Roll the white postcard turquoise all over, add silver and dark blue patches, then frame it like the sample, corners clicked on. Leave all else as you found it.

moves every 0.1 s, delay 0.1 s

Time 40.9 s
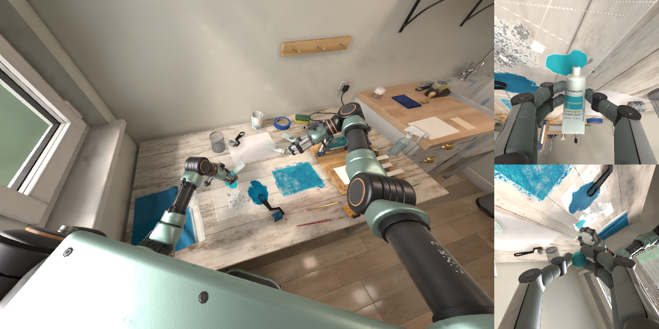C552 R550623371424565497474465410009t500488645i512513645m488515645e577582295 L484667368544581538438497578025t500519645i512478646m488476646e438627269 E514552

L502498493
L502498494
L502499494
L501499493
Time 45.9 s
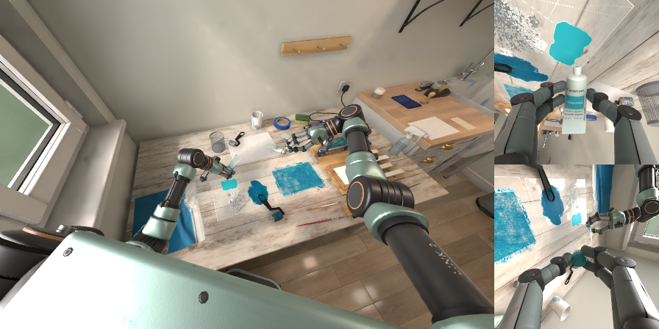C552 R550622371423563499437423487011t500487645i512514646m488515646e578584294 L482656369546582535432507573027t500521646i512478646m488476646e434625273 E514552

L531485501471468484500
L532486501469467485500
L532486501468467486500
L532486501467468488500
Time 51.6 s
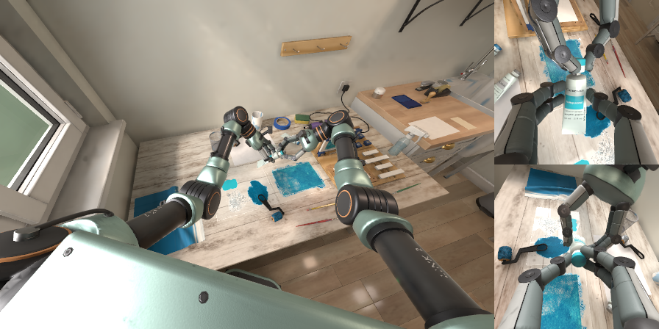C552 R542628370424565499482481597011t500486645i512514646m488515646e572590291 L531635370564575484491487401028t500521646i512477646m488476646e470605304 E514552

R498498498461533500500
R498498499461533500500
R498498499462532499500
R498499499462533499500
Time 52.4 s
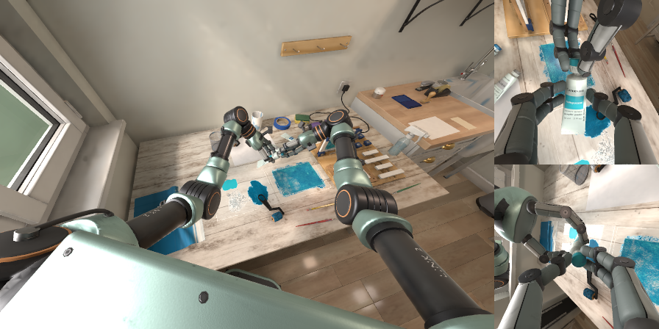C552 R541628370424565499562573530011t500487645i512514646m488515646e572589291 L531635370564575484490487401028t500521646i512478646m488475646e470605304 E514552

R499500500461533499500
R499500499462533499500
R499500499462533499500
R500500499462533500500
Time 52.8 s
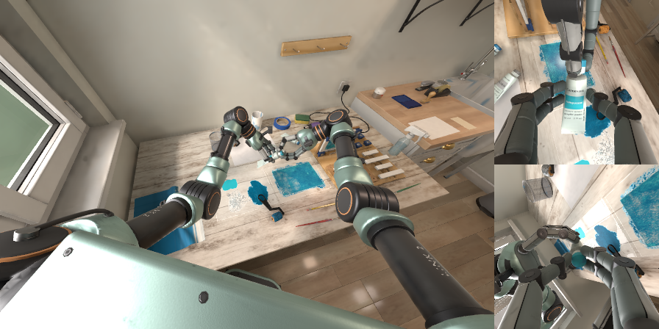C552 R541628371424565499558568455011t500487645i512514646m488515646e572588292 L531635370564575484491487401028t500521646i512478646m488475646e470605304 E514552

R500500499462533500500
R499500498467529499500
R499499498474522499500
R499500498483514500500
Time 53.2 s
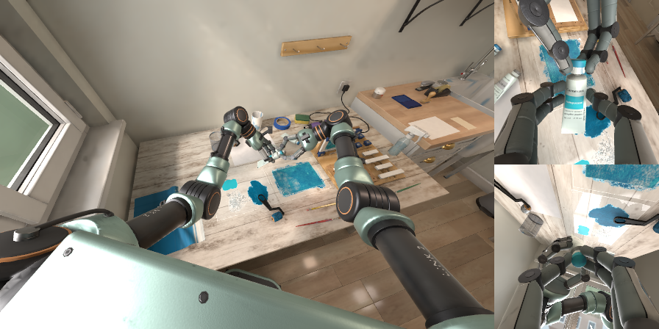C552 R541628371424565500525529408011t500487645i512514646m488515646e572588292 L531635370564575484491487401028t500521646i512478646m488475646e470605304 E514552

hold
hold
R499499498i500496499m500491497
Rt500504498i500498499m500496499 Lt500480492i500516494m500515496
R499499498501499500500t500499500i500501500m500501500 Lt500470485i500524490m500523492
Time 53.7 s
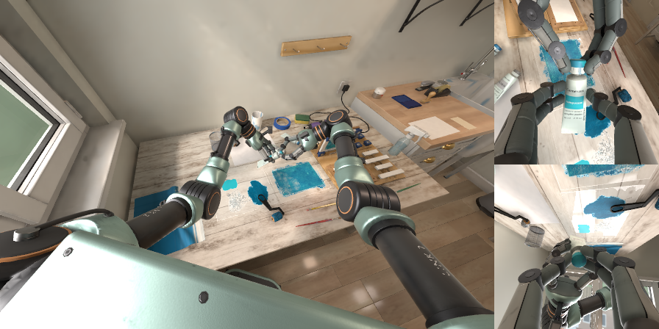C552 R542629371424565499514515402011t500487645i512514646m488516646e572587293 L531635370564575484491487401028t500521646i512478646m488475646e470605304 E514552

R499499498503498500500t500498500i500502500m500502500 Lt500469484i500525489m500524491
R499499498511491500500t500497500i500503500m500503500 Lm500524491
R498499497521482500500t500496500i500504500m500504500 Lt500471485m500524491
R498498497531474500500t500491500i500507500m500507500
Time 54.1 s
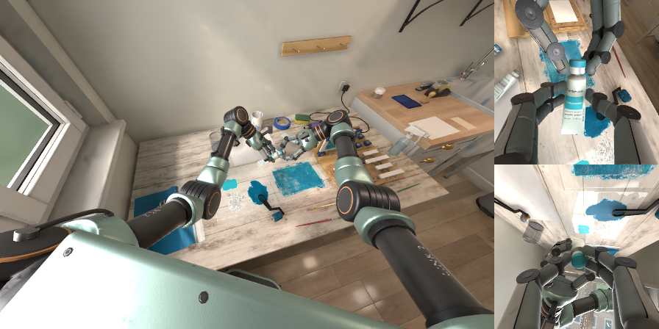C552 R541629371424565499523526406016t500484645i512516646m488518646e572587293 L531635370564575484490487401024t500519645i512479646m488477646e470605304 E514552

R499498497538469500500
R499497498541466501500t500495500m500502500
R499497497541464501500m500500501
R500498497542464500500
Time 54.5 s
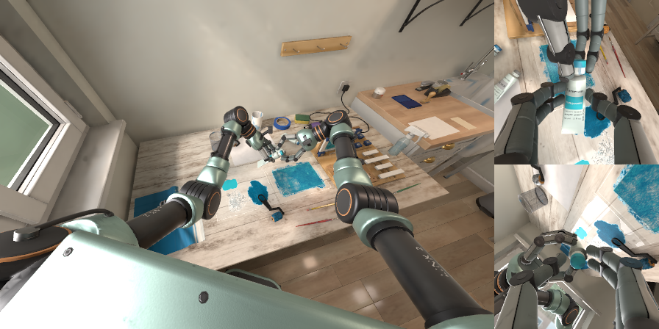C552 R541628371424565500558568454030t500476645i512522646m488524646e572588292 L531635370564575484491487401024t500519645i512479645m488477646e470605304 E514552

R500498497542465500500
R499498496541466501500
R499499496541465501500
R500500497541465500500
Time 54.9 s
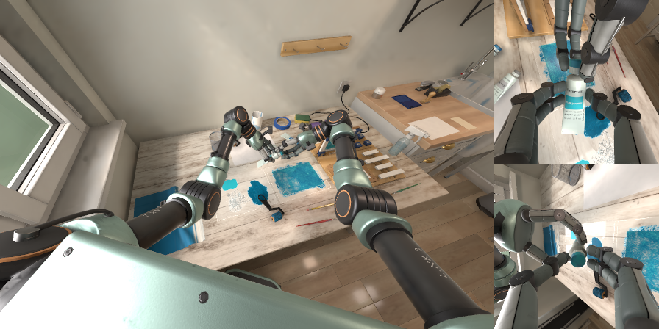C552 R541628370424565499558569543030t500476645i512523646m488523647e572590291 L531635370564575484491487401024t500519645i512479645m488477646e470605304 E514552

R501499497542464500500
R500499497542464500500
R500500497542464501500
R500500498542464501500
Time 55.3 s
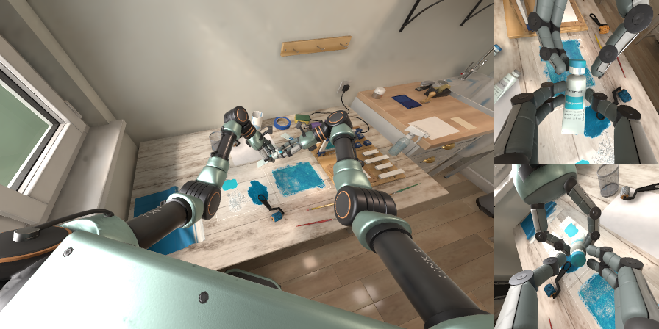C552 R541628370424565499525530592030t500476645i512523646m488523647e572590291 L531635370564575484491487401024t500519645i512479645m488477646e470605304 E514552

R501500498542465501500
R501499498542465500500
R501499498541465500500
R500499499541465500500
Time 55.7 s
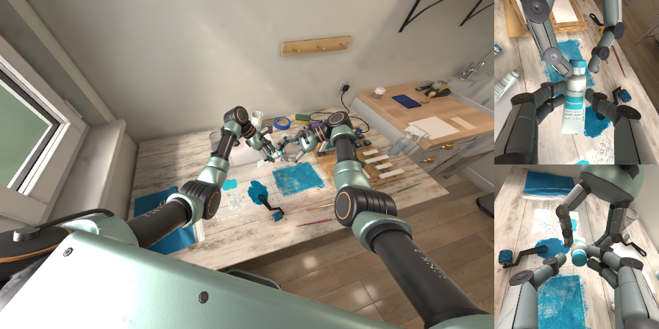C552 R542629370424565500474470592030t500476645i512523646m488523647e572590291 L531635370564575484491487401024t500519645i512479645m488477646e470605304 E514552

R500500499541465501500
R500500499542464501500
R501499500542465500500
R500499500543464500500
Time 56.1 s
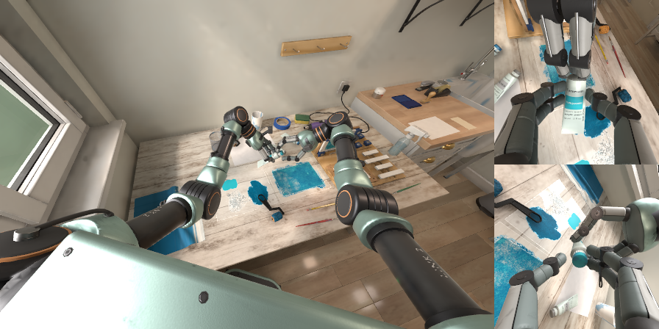C552 R542629370424565499439428534030t500476645i512523646m488523647e572589291 L531635370564575484491487401024t500519645i512479645m488477646e470605304 E514552

R500499499540466500500
R499499499533472500500
R499498499524479500500
R499498499513489500500
